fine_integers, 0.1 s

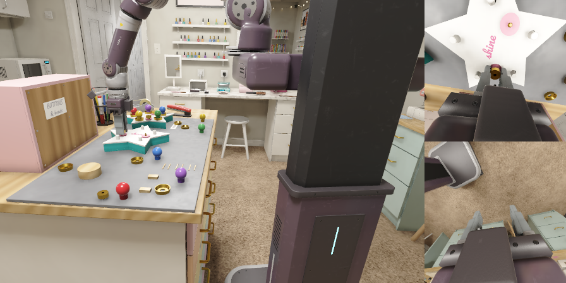R 349 -257 178, 0 0 -100, 98 -22 0, 63. L 254 597 64, 0 0 -100, -99 12 0, 23. Base. Camera -646 351 348, 93 -10 -35, -10 -100 2
34893,-25706,17809,24529,19612,-44,6321,25376,59655,6401,20788,-23555,25,2275,0,0,0

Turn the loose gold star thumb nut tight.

34882,-25712,17813,24527,19610,-53,6321,25391,59673,6389,19543,-24565,40,1246,-2,2,1
